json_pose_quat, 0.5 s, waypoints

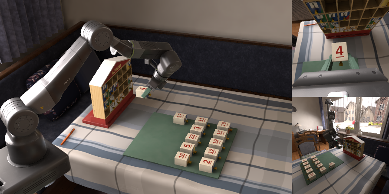R 666 -87 186, -20 54 -82, 94 34 0, 45. Base. Camera -463 -1225 1134, 60 61 -52, 69 -72 -5
{"arm": {"position": [0.666, -0.087, 0.186], "rotation": [0.249, -0.546, -0.781, -0.172], "gripper": 0.045}, "base": [0.000, 0.000, 0.000]}

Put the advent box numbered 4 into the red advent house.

{"arm": {"position": [0.707, 0.045, 0.217], "rotation": [0.250, -0.546, -0.780, -0.174], "gripper": 0.041}}
